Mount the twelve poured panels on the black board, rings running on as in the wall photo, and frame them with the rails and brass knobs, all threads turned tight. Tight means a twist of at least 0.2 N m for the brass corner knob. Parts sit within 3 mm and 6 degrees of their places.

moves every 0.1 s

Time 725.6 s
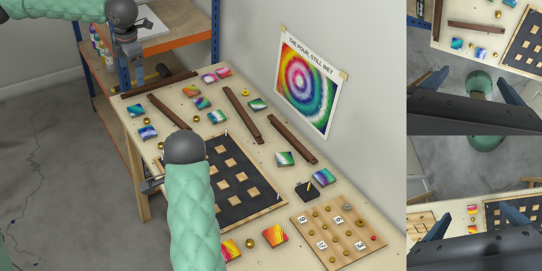C544 R490706393500600500446500584110e495669268 L442698520500600500554500416110e326662565

R499499500 L499499500
B502498500
B506494500
R500499499 B512487499
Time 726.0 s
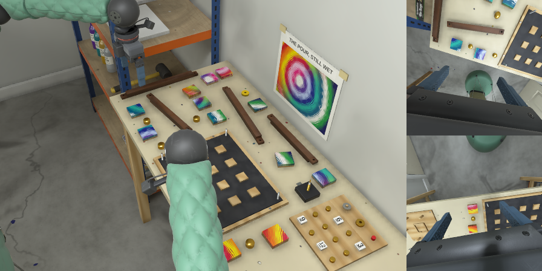C544 R492706393500600500446500584110e496669268 L444698520500600500554500416110e328662565

B517481499
B523475498
B527470498
B531467498
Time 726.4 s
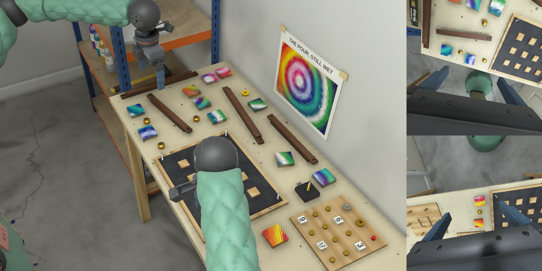C544 R507707387500600500446500584110e509669263 L461698515500600500554500416110e343662561

B533465498
B536461497
B535462497
B535462497
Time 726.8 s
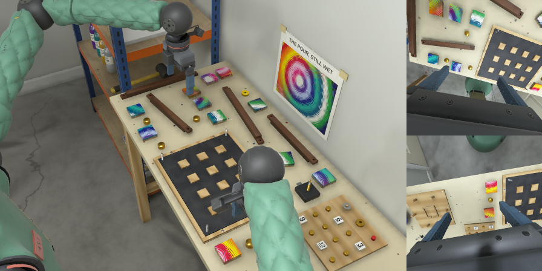C544 R529706380500600500447500585110e530669257 L484698509500600500553500415110e365662556

B533464497
B530467498
B527471498
B522476498
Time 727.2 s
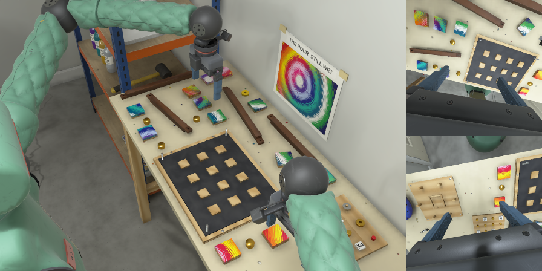C544 R547706374500600500448500585110e548669250 L502698503500600500553500415110e384662551

B516482499
B511488499
B506494499
hold
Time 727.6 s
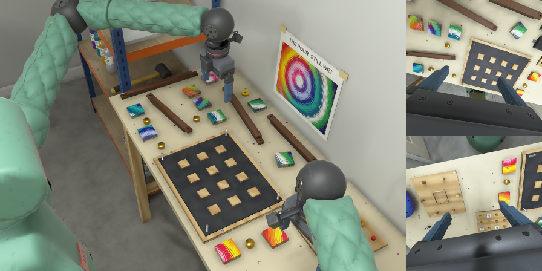C544 R553706372500600500448500585110e555668248 L508698501500600500552500415110e392662549

hold
hold
hold
hold
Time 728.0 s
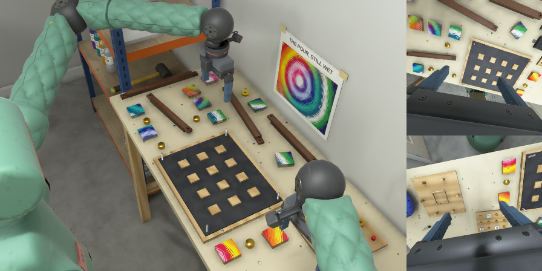C544 R552706372500600500448500585110e555669247 L508698501500600500552500415110e393662549

R499499500 L499499500
L498499500
Re503498504 Le504499500
Re503496503 Le505497501
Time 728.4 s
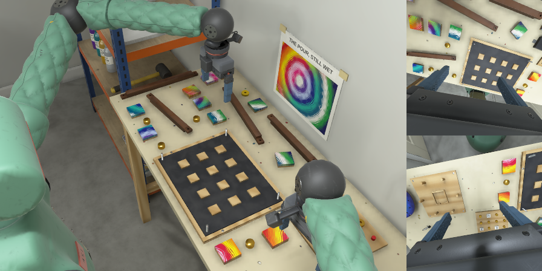C544 R552706373500600500448500585110e555668248 L508698501500600500552500415110e392661549

hold
Re503495503 Le505497501
R499500500e503494503 Le504495501
R499499500e503492503 Le504492501
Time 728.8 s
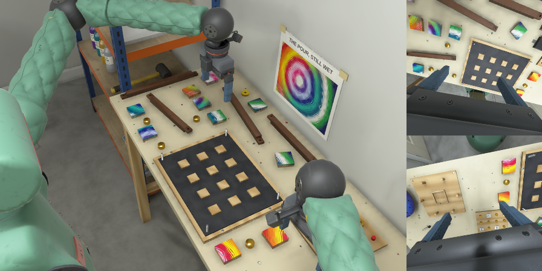C544 R552706373500600500448500585110e555665247 L508698501500600500552500415110e392659549

Re502493503 Le504494501
Re503490503 L499499500e505492501
Re503490503 Le505491501
Re503489503 Le505490501
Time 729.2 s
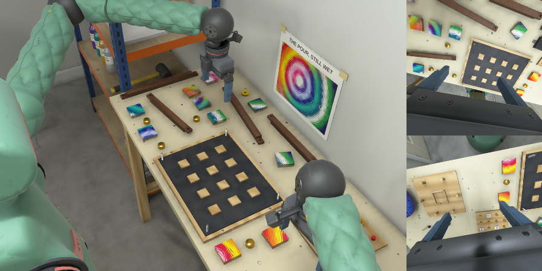C544 R552706372500600500448500585110e555661247 L508698501500600500552500415110e392654550

Re503489503 Le505491501
Re503488504 Le505490501
Re503489504 Le505490501
Re503490504 Le505492501
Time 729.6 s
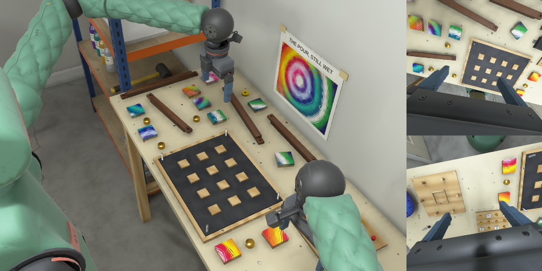C544 R552706372500600500448500585110e555656246 L508698501500600500552500415110e392650550

Re503491504 Le505492501
Re504490504 Le505492501
Re504488504 Le505490501
Re504487504 Le505488501
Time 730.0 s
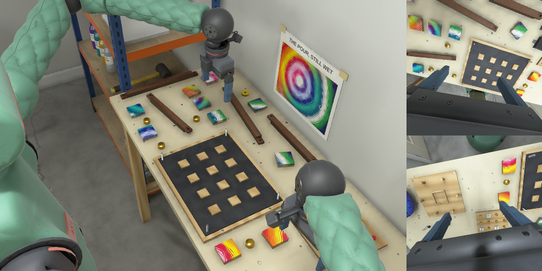C544 R552706373500600500448500585110e556651246 L508698501500600500552500415110e392645551

Re504486504 Le506488501
Re504486505 Le506488501
Re504486505 Le506488500
Re504488505 Le506489500
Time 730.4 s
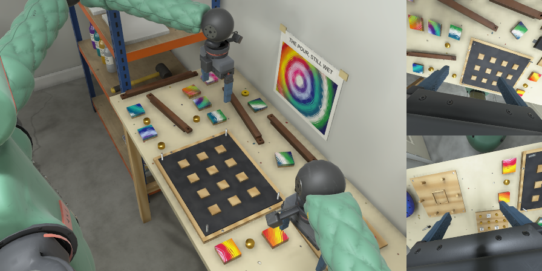C544 R552707372500600500448500585110e556645246 L508698501500600500552500415110e392639551

Re504488505 Le506489500
Re504488506 Le506489500
Re504488506 Le506490500
Re504489506 Le507491500
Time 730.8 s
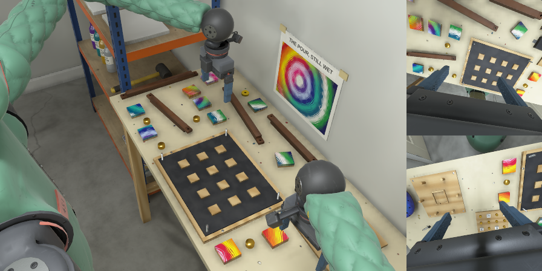C544 R552707372500600500448500585110e556639247 L508698501500600500552500415110e392634552

Re504488506 Le507490500
R499498500e504487506 Le507489500
Re504487507 Le507488500
Re503489506 Le507491500
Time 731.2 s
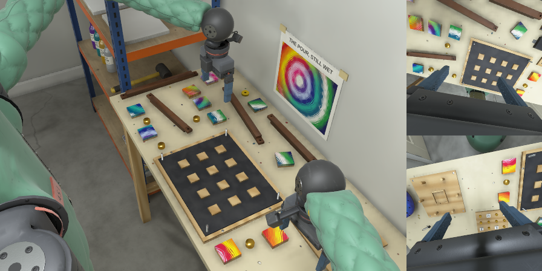C544 R552706373500600500448500585110e557633248 L508698501500600500552500415110e393628552

Re504492506 Le507494500
L499498499
Re503493506 Le506494500
hold
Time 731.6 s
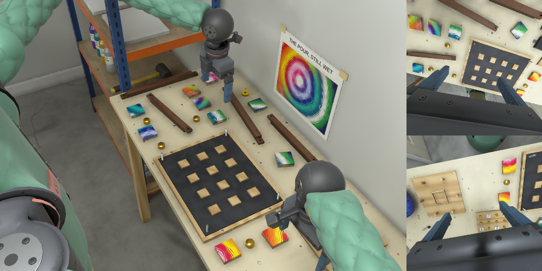C544 R552706373500600500448500585110e557630248 L508698501500600500552500415110e393625552

R499496500e503495506 L499497500e507495499
Re503498505 Le507498499
hold
hold
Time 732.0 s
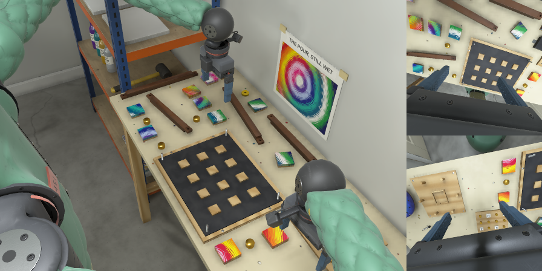C544 R552706372500600500448500585110e557628248 L508698501500600500552500415110e394623552

hold
hold
R498507506500501500460 L499498507500500500460
R497516514500501500460 L500498517500501500460
R496526527500501500462 L502499533500501500460
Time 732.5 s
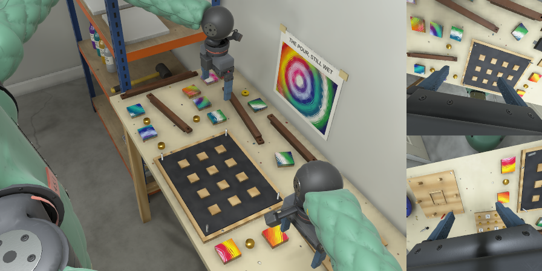C544 R552710375500600500449500586083e559630252 L508698504500600500552500415109e392624552

R495534540e523514551 L504499549500501500500
R494537550500501499500e525517562 L505499559500501500480
R492538557500502499500e524521570 L506499565500501499500
R492537553e519523565 L505507566500501499500
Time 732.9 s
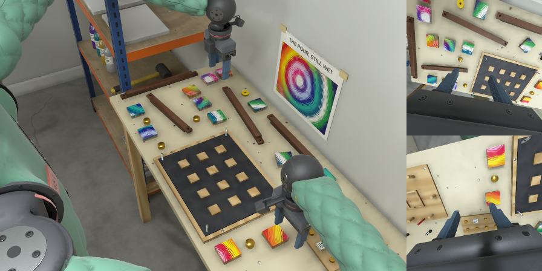C544 R550726395500600499450501587067e569637275 L511699528499600499551500414068e388625553

R493531546501501500500e512521557 L507511566501501499500
R495529530501501500500e507518540 L506523563501501500500
R497525517501502500500e503518529 L507531563501501500500
R499520506e501516515 L506538562501502500500
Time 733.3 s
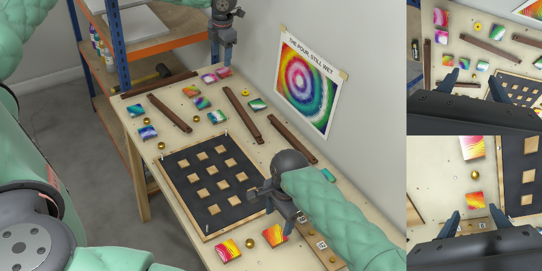C544 R548740410500600499452500588067e572644293 L514709557499600499549499413068e389629553

R500514501e500511509 L507537564
R500511498 L507539564
R500507499 L508538563501501499500
R499503499 L507536558
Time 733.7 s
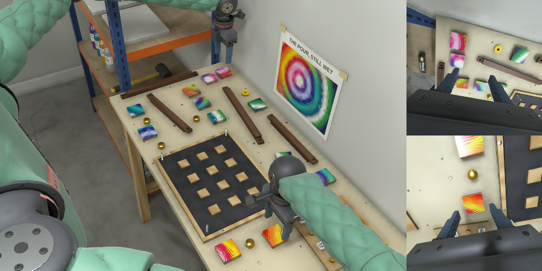C544 R548745411500600500453500588067e572647294 L517726586500600499548499412068e398637551

L506533551502501500500e543524488
L504529536502501500500e542522489
R500498498 L503524521501501499500e535521490
L501519508
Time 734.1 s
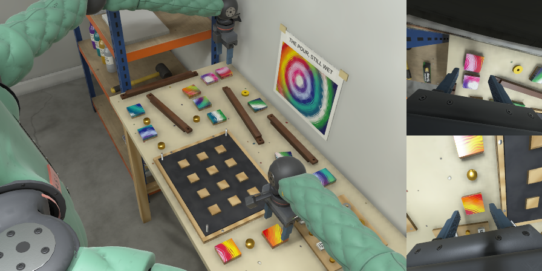C544 R548746411500600500453500588067e572648294 L519739603500600499546499411068e409644549

L500515501
L500510498
L500506498
L500503498
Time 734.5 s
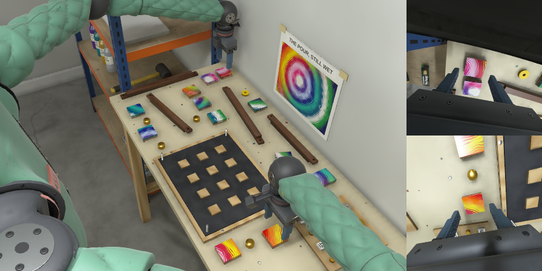C544 R548745411500600500453500588067e572648294 L519745604500600500546499411068e411648548

hold
hold
hold
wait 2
R499498498 L499496498
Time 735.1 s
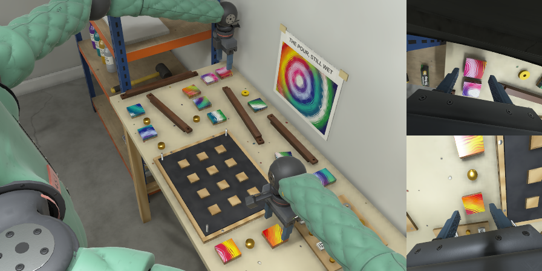C544 R548745411500600500453500588067e572648294 L519745604500600500546500411068e411648548

R499497497 L499495497
hold
hold
hold
hold
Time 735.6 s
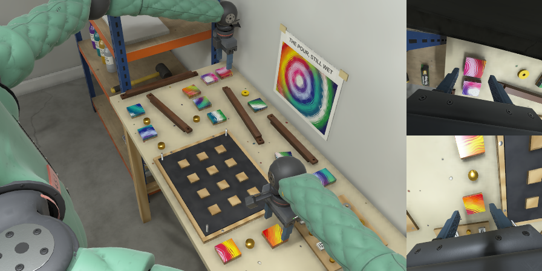C544 R548745411500600500453500588067e572647294 L519745603500600500546500411068e411648548

L500497498e514514495
L500497498e511523494
Le509529493
Le508529492
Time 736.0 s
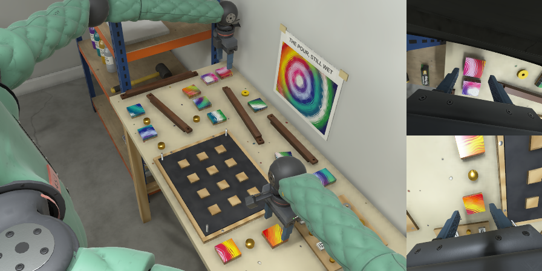C544 R548745411500600500453500588067e572647294 L519744603500600500546500411068e409653547

Le511529492
Le512528491
Le512528490
Le512528489
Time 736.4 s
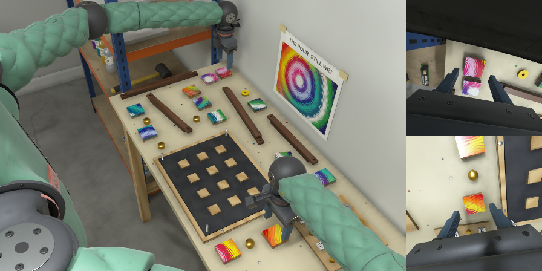C544 R548745411500600500453500588067e572647294 L519744603500600500546499411068e407664545

Le514527489
Le515525488
Le516525487
Le517524487
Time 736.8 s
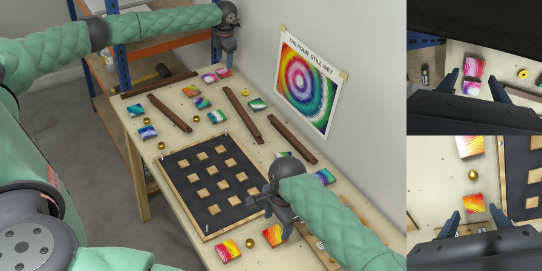C544 R548745411500600500453500588067e572647294 L519744603500600500546499411068e407674542

Le518524486
Le519523486
Le520524484
Le521522484
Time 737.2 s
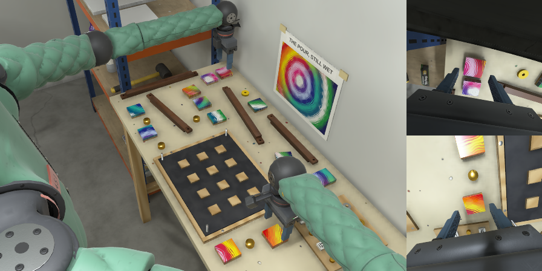C544 R548745411500600500453500588067e572647294 L519744603500600499546499411068e409684538

Le522520484
Le523519483
Le524518483
Le525516483
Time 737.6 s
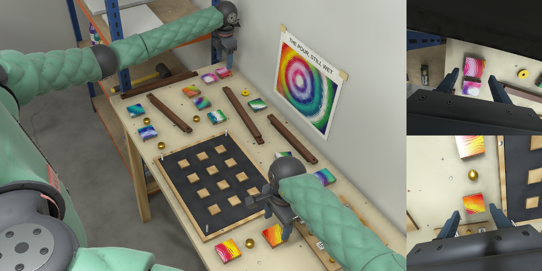C544 R548745411500600500453500588067e572647294 L519744603500600499546499411068e413693532

Le526515482
Le527514481
Le527512482
Le523506487
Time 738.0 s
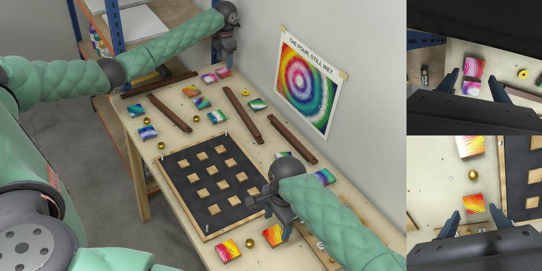C544 R548745411500600500453500588067e572647294 L519745603500600499546499411068e419701525

hold
L499497499
hold
hold
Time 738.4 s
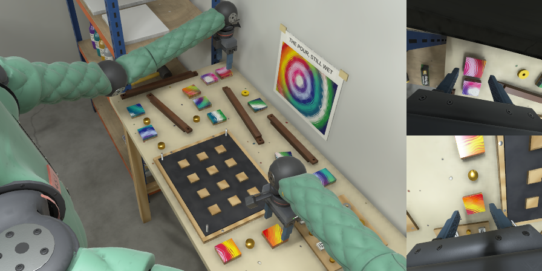C544 R548745411500600500453500588067e572647294 L519745603500600500546500411068e420703523

R500501499 L500499499
R501509499500499500500 L500507499
R502517500 L499516499
R501521500 L499521499
